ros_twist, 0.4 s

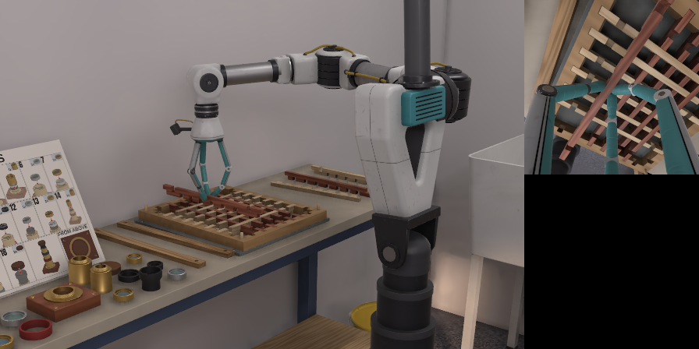R 563 37 87, -4 1 -100, 4 -100 -2, 6, tips 0 -16 199, 3 4 198, -6 4 198. Base. Camera -865 1458 689, 64 -72 -26, -75 -66 0

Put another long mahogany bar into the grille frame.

twist: {linear: {x: 0.000, y: 0.032, z: -0.028}, angular: {x: 0.00, y: 0.01, z: 0.00}}
gripper: {position: 0.000}
thumb: {thumb_x: 0.000, thumb_y: 0.000, thumb_z: 0.000}
index: {index_x: 0.000, index_y: 0.000, index_z: 0.000}
middle: {middle_x: 0.000, middle_y: 0.000, middle_z: 0.000}
cmd_vel: {linear: {x: 0.000, y: 0.000}, angular: {z: 0.000}}
